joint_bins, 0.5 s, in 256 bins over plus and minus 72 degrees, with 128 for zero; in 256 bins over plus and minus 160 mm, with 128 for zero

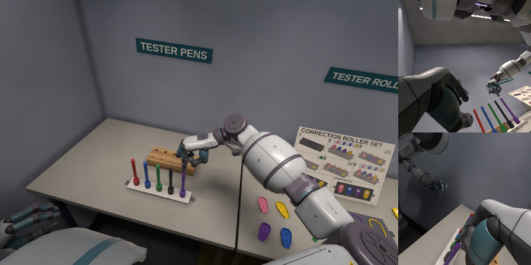R joints 86 61 -67 106 128 -71 -63, 579 -178 1040, -16 27 -95, -15 94 29, 0, tips 30 54 100, 26 60 154, 8 54 93. L joints -36 9 16 137 147 -50 -123, 293 177 966, 78 -57 -26, -21 15 -96, 30, tips 22 -33 154, 30 -83 155, 6 -84 154. Torso joints 488. Base. Camera 74 -304 1598, 79 13 -60, 23 -97 8

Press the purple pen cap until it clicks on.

125 127 128 127 126 129 125 0 128 128 128 128 128 128 128 128 128 128 128 128 128 128 128 128 64 128 128 128 128 128 128 128 128 128 128 128 128 128
